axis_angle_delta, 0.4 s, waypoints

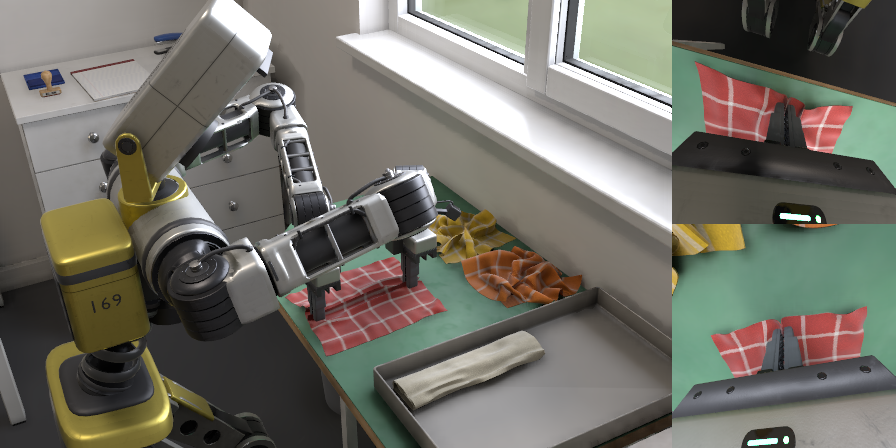R 489 10 14, 0 0 -100, 3 -100 0, 4. L 291 2 15, 0 0 -100, -3 100 0, 3. Base. Camera -143 -1078 875, 35 79 -50, 90 -43 -5

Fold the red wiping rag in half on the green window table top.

right position: 0.0 0.0 2.7; rotation: 0.13 0.55 -0.83 0.3; gripper: 0.0
left position: 0.0 0.0 2.8; rotation: -0.07 -0.75 -0.66 0.2; gripper: 0.0
base: -0.1 0.0 0.0
